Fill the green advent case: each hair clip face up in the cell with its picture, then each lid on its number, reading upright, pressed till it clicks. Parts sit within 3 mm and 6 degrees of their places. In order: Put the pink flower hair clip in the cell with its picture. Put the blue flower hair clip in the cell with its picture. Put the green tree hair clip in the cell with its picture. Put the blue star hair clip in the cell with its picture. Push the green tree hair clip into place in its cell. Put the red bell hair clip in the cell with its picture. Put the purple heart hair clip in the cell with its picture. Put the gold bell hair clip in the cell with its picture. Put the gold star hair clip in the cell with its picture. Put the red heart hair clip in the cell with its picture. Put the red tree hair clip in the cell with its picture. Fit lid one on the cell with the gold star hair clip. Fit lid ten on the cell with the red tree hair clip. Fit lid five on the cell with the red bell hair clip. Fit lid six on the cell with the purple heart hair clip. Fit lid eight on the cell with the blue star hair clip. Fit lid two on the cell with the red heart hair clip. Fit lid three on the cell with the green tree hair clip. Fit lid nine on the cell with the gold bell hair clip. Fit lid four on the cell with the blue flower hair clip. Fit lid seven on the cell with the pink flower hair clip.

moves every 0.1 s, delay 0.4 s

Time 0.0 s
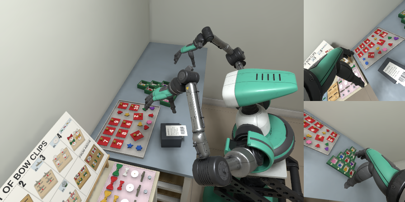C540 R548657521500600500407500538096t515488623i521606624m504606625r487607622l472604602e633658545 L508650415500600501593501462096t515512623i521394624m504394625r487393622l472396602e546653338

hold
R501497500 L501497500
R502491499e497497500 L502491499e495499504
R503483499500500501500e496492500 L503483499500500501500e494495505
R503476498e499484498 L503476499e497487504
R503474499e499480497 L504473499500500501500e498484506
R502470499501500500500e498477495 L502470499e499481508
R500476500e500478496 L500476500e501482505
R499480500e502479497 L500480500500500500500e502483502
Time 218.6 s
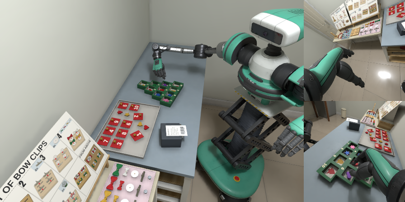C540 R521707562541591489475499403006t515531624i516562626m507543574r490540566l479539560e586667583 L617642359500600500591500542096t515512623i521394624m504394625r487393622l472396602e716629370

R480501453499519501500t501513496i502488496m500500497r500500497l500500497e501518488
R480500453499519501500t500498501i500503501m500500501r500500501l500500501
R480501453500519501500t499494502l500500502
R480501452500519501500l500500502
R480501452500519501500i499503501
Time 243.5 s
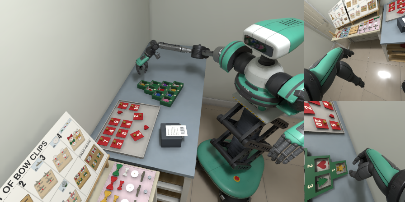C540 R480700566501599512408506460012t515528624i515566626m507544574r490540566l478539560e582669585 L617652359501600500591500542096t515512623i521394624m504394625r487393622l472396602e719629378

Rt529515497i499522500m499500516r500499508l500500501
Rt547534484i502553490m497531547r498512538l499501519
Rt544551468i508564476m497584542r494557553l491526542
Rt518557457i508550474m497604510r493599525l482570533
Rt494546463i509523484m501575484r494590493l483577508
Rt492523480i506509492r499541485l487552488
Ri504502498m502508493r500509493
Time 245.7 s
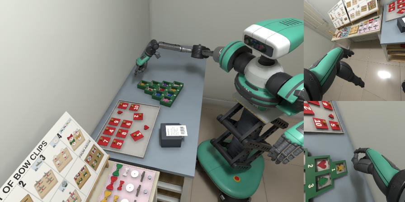C540 R481700567501599512408506462000t533578594i529610621m505540564r490537559l478538555e582669586 L617652359501600500591500542096t515512623i521394624m504394625r487393622l472396602e719629378

R509527502496518496500
R504526501496515496500
R502522500497512497500
R501517500498509499500
R500513500
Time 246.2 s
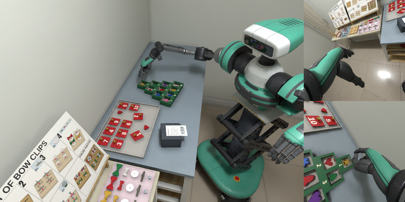C540 R490705568508600505402509485000t533578594i529610622m505540564r490537559l478537555e589676587 L617652359500600500591500542096t515512623i521394624m504394625r487393622l472396602e719629378

R500508500
R500503500500500499500
hold
hold
hold
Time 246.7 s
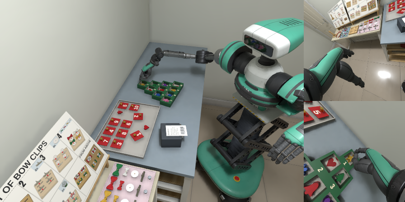C540 R491716568512599498401512504000t533578594i529610622m505540564r490537559l478537555e591680585 L617652359501600500591500542096t515512623i521394624m504394625r487393622l472396602e719629378

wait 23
R500500501
R500502501
R500504501
R501508500
R501511500
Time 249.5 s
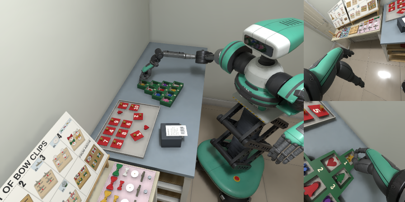C540 R491717568513599498401513504000t533578594i529610622m505540564r490537559l478537555e590680585 L617652359501600500591500542096t515512623i521394624m504394625r487393622l472396602e719629378

R500513500
R500512500501500500500
R500509500
R500506500
R501503500
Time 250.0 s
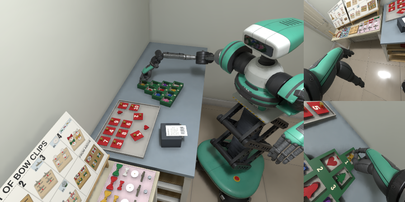C540 R491720568513599498401513504000t533578594i529610622m505540564r490537559l478537555e591681585 L617652359501600500591500542096t515512623i521394624m504394625r487393622l472396602e719629378

R502501501
R503500501
R503500501
hold
hold
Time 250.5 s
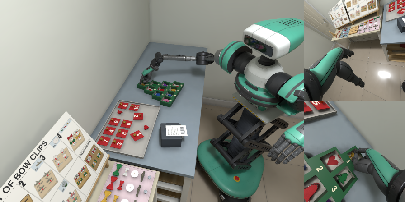C540 R491724568513599499401513504000t533578594i529610622m505540564r490537559l478537555e592682584 L617652359501600500591500542096t515512623i521394624m504394625r487393622l472396602e719629378

hold
R499499499
R499496499
R500493500
R500488500
R500485500
R500485500
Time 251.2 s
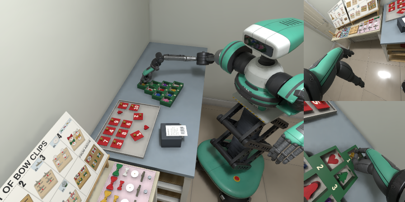C540 R492724568513599499401513504000t533578594i529610622m505540564r490537559l478537555e592683585 L617652359501600500591500542096t515512623i521394624m504394625r487393622l472396602e719629378

R500489500
R500494500
hold
hold
R500500500
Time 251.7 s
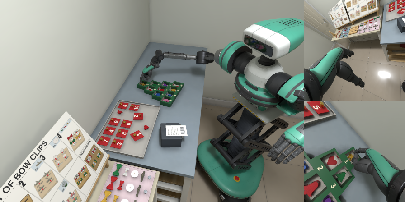C540 R492718568513599499401513504000t533578594i529610622m505540564r490537559l478537555e591681585 L617652359501600500591500542096t515512623i521394624m504394625r487393622l472396602e719629378

R500500501
R502500505
R505500510
R506502513499500500500
R506504512
R504507507
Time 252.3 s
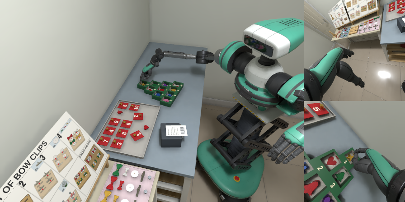C540 R492717568513599499401513504000t533578594i529610622m505540564r490537559l478537555e591681585 L617652359501600500591500542096t515512623i521394624m504394625r487393622l472396602e719629378

R501511502
R500512500
R500511500
R500509501e502500501
R500506500
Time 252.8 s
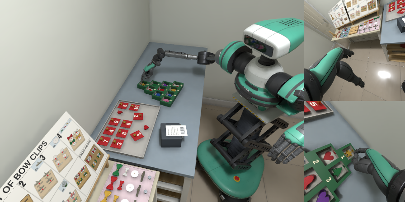C540 R494719573513599498401513504000t533578594i529610622m505540564r490537559l478537555e594682586 L617652359500600500591500542096t515512623i521394624m504394625r487393622l472396602e719629378

R500502499
R501501498
R501500497
R501500497
hold
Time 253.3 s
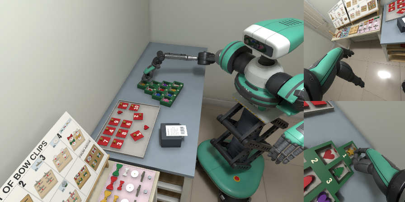C540 R494724573513599498401513504000t533578594i529610622m505540564r490537559l478537555e595683586 L617652359501600500591500542096t515512623i521394624m504394625r487393622l472396602e719629378

hold
hold
R500499501
R500496501
R500493501
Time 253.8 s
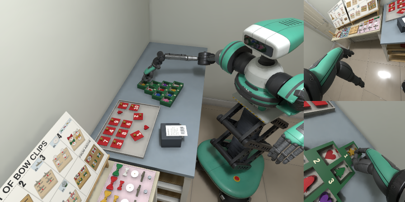C540 R495724572513599498401513504000t533578594i529610622m505540564r490537559l478537555e595683586 L617652359501600500591500542096t515512623i521394624m504394625r487393622l472396602e719629378

R500488500
R500485500
R500485500
R500489500
R500494500
hold
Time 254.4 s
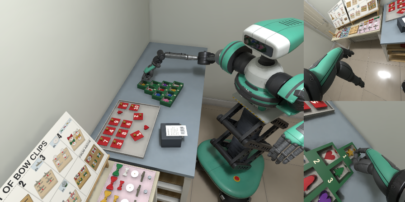C540 R495721573513599498401513504000t533578594i529610622m505540564r490537559l478537555e595683586 L617652359501600500591500542096t515512623i521394624m504394625r487393622l472396602e719629378

hold
R500495500
R500489500
R500481500
R500477500
R500479499
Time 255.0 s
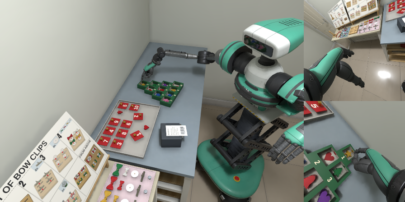C540 R495717572513599498401513504000t533578594i529610622m505540564r490537559l478537555e594681586 L617652359501600500591500542096t515512623i521394624m504394625r487393622l472396602e719629378

R500486500
R500493500
hold
hold
hold
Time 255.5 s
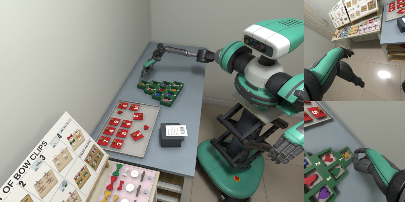C540 R495708572513599498401513504000t533578594i529610622m505540564r490537559l478537555e593679587 L617652359500600500591500542096t515512623i521394624m504394625r487393622l472396602e719629378

Rt500498502i499500500
Rt499485515i496499501m500500502
Rt494456530i492498502m501501505r500501502l501500501
Rt488432529i489495503m501501506r500502504l501501502
Rt486429514i491496501m501502507r500501504
Rt488456502m500502505l500501504
Rt493475496i498500500m500502504r500500502l500501503
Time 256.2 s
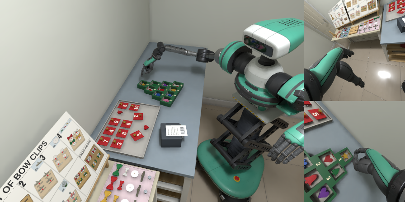C540 R495707572513599498401513504000t533574598i528610622m505540564r490537559l478537555e593678587 L617652359501600500591500542096t515512623i521394624m504394625r487393622l472396602e719629378

Rt496488497
Rm500501501r500501501
R500500499t499504500i499491502r500501502
R500500495499499500500t500511501i499488502r500501502
R499500489499497501500t500515501i499489501
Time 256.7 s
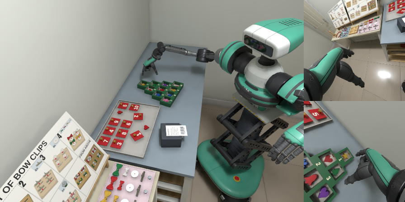C540 R495707572513599498401513504064t516495625i516606624m506543573r490539564l478538559e593678587 L617652359501600500591500542096t515512623i521394624m504394625r487393622l472396602e719629378

R499500479498495501500t500513500i500489500
R498500468497493501500t500512500i500490500
R497500457495490501500t500513500i500489500
R497500451495489502500t500513500i500489500
R497501447494488502500t500511500i500489500e489498495
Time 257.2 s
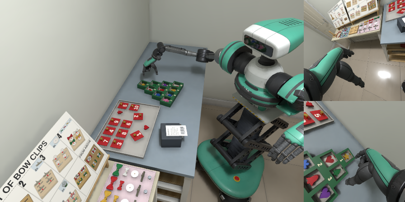C540 R495707570513599498401513502054t515499624i515594626m506544574r490540566l478539559e592678587 L617652359501600500591500542096t515512623i521394624m504394625r487393622l472396602e719629378

R497501445494487501500t500509500i500488500e486499492
R496501445493487501500t500508500i500487500e483502488
R496501445493488501500t500508500i500493500e482507484
R496502445493488500500t500503500i500495500e481511479
R496502445493487500500
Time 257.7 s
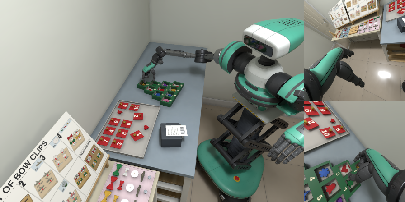C540 R493707548512599492402510484027t515518624i515577626m506544574r490540566l478539560e588678585 L617652359501600500591500542096t515512623i521394624m504394625r487393622l472396602e719629378

R496501444493487500500t501503499i501493499m500500499r500500499
R497501444494488500500t500502500i500499500m499500500r499500500
R497501444494488499500m500500501
R496502445494487499500m500500501
R496502445493487499500i500501500
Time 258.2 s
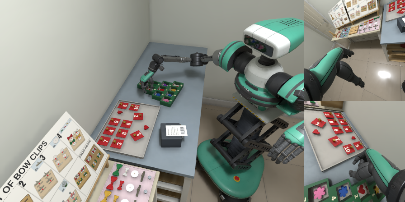C540 R492708519514598485408507461013t515527625i515566626m506544574r490540566l478539560e578682576 L617652359501600500591500542096t515512623i521394624m504394625r487393622l472396602e719629378

R497502445494488499500r501500500
R497503445494488498500
R497504445494488498500
R497506447494488498500
R497509452495489498500
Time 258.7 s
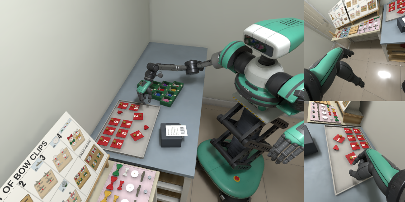C540 R490709490521595478420504440010t515529625i515564626m506544575r490540566l478539560e567687558 L617652359501600500591500542096t515512623i521394624m504394625r487393622l472396602e719629378

R497513462496491498500
R498516473497493499500
R499514487498496500500
R500511496
hold
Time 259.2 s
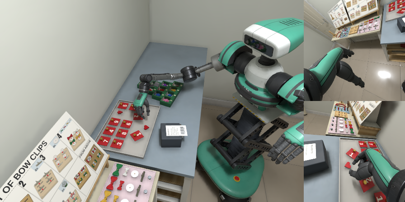C540 R489711462530592475435500424010t515529625i515564626m506544575r491540566l478539560e559686535 L617652359501600500591500542096t515512623i521394624m504394625r487393622l472396602e719629378

R500502501500500500500
hold
hold
hold
hold
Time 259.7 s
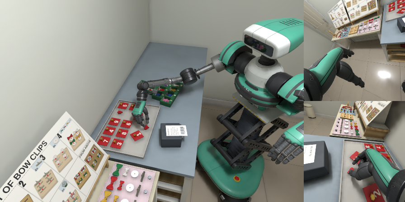C540 R488718455533591474441499420010t515529625i515564626m506544575r491540566l478539560e558685527 L617652359501600500591500542096t515512623i521394624m504394625r487393622l472396602e719629378

hold
R501504500
R502509500500499499500
R503512500
R502511500
R501509500
R501506500
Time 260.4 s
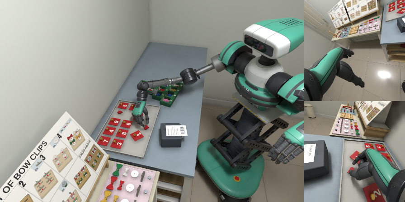C540 R488719455533591474441499419010t515529625i515564626m506544575r491540566l478539560e558685527 L617652359500600500591500542096t515512623i521394624m504394625r487393622l472396602e719629378

R501504500
R500502500
hold
hold
hold
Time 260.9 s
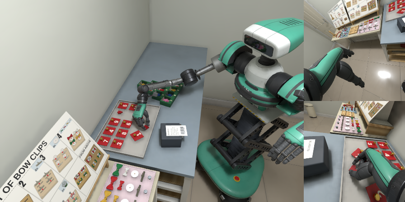C540 R489724455534590474441499419010t515529625i515564626m506544575r491540566l478539560e559686527 L617652359501600500591500542096t515512623i521394624m504394625r487393622l472396602e719629378

Rt500501500i500494500
hold
Ri501494500
Ri501492500
Ri501492500
Ri501492499
Rt500507499i501492497m500500499r500500499
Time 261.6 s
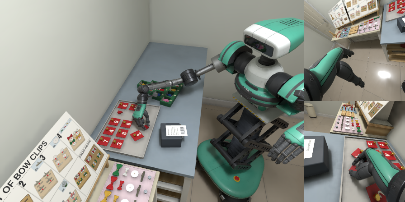C540 R489724455534591474441499419008t515529625i515561626m506544575r491540566l478539560e559686527 L617652359500600500591500542096t515512623i521394624m504394625r487393622l472396602e719629378

Rt500509498i501492497m500500497r500500497l501500497
hold
Rm500500497r500500497
Rm500500497r500500497l500500498
hold
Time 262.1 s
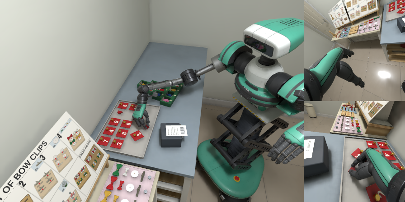C540 R489723455534591474441499419004t515530625i516555626m506544574r491540566l478539559e559686527 L617652359501600500591500542096t515512623i521394624m504394625r487393622l472396602e719629378

Rm500500497r499501498l500501498
hold
Rm500500497r500501499
R500499501
R500498501r500501499l500501499
R500495500i501492498
R500492500t500507499i501493498m500500501
R500487500l501499501
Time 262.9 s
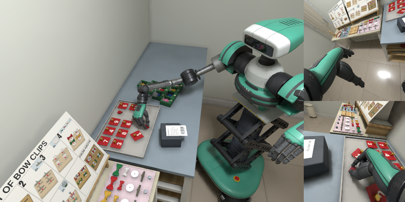C540 R489723455534591474441499419004t515530625i516555626m506544568r490541560l479540555e559686527 L617652359500600500591500542096t515512623i521394624m504394625r487393622l472396602e719629378

R500483500r500500501
R501479508500501500500m500500501
R501478523500504500500
R501480539500506500500
R502485549500507500500
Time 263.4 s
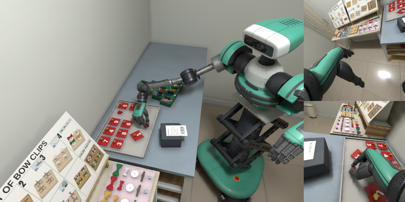C540 R489720455534591474441499419004t514530625i516554626m506544567r490541559l478541554e558685527 L617652359501600500591500542096t515512623i521394624m504394625r487393622l472396602e719629378

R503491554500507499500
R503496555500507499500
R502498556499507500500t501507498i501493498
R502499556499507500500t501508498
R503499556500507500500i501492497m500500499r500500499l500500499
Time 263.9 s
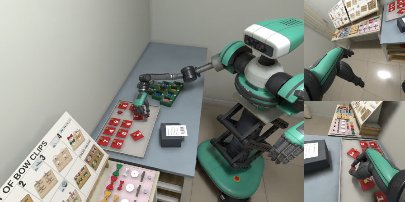C540 R489711469531591472435499424004t514530625i516554626m506544568r490541560l479540555e561687540 L617652359501600500591500542096t515512623i521394624m504394625r487393622l472396602e719629378

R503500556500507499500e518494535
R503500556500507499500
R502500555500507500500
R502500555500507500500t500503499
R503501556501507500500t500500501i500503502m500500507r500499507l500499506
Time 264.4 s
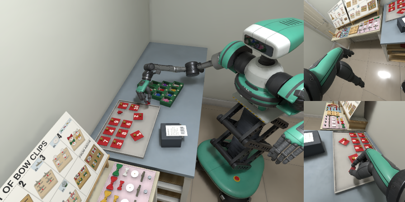C540 R491710498527591468426498433004t514530625i516555626m506544568r490541560l479540555e570688560 L617652359500600500591500542096t515512623i521394624m504394625r487393622l472396602e719629378

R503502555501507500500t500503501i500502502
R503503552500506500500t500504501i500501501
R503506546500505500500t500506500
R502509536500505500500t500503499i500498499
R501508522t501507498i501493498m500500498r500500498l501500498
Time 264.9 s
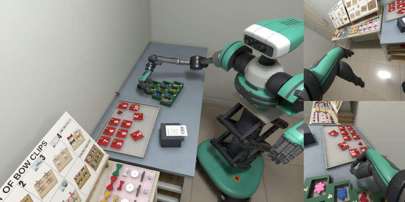C540 R492710527522591464418498444000t515536624i517549625m506543568r490541561l479540555e580685575 L617652359500600500591500542096t515512623i521394624m504394625r487393622l472396602e719629378

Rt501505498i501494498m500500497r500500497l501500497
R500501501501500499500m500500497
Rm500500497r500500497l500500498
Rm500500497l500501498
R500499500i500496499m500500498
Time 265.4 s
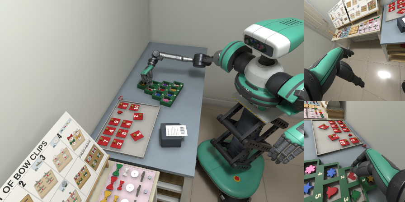C540 R493713547518590462413497452000t515539625i517551625m506544574r490540566l479539559e586684580 L617652359500600500591500542096t515512623i521394624m504394625r487393622l472396602e719629378

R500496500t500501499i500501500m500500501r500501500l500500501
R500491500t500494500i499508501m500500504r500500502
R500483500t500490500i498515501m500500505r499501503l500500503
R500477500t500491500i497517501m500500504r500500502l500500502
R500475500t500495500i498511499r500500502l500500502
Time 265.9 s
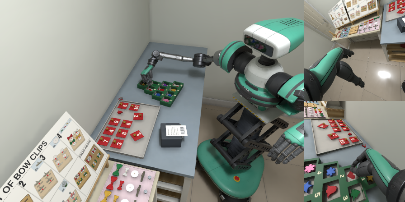C540 R493713548519591462413499452000t515539624i517551625m506544569r490540562l479540556e586684580 L617652359501600500591500542096t515512623i521394624m504394625r487393622l472396602e719629378

R500476500t500498500i500503499
R500482500
R500488500r500500501
hold
R500498500
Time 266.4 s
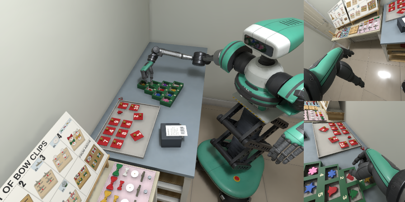C540 R492705548519591463412498452010t515529624i515565626m506544574r490540565l478539559e585681581 L617652359501600500591500542096t515512623i521394624m504394625r487393622l472396602e719629378

hold
hold
R500497500
R500493500
R500486500
R500483500
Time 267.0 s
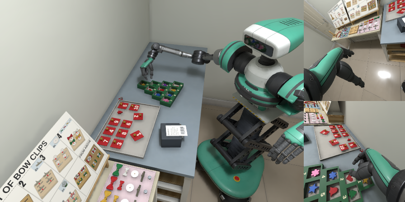C540 R493699548519591463413499452010t515529624i515565626m506544574r490540566l478539559e584679582 L617652359501600500591500542096t515512623i521394624m504394625r487393622l472396602e719629378

R500484500
R501490500
R501495500
hold
hold
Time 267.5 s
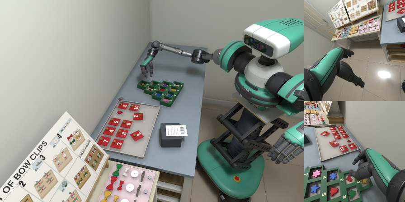C540 R492694548519591463413499452010t515529624i515565626m506544574r490540566l478539559e583677582 L617652359501600500591500542096t515512623i521394624m504394625r487393622l472396602e719629378

hold
R500496500
R500490500
R500481500
R499473500
R499463500
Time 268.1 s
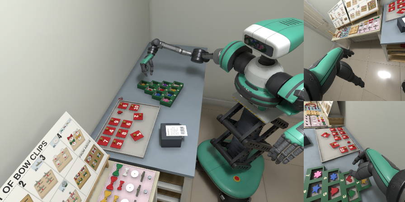C540 R493692548519591463413499451010t515529624i515565626m506544574r490540566l478539559e582676583 L617652359501600500591500542096t515512623i521394624m504394625r487393622l472396602e719629378

R500456500499500500500
R500453500e492474503
R500455500e492473502
R500462500
R500470500
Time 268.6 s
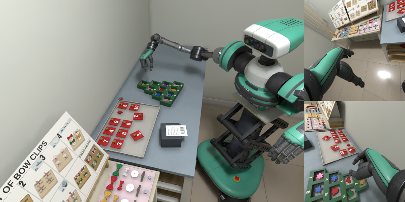C540 R492681548519591463413499451010t515529624i515565626m506544574r490540566l478539559e580671583 L617652359501600500591500542096t515512623i521394624m504394625r487393622l472396602e719629378

R500480500
R500488500
R500495500
R500498500
hold
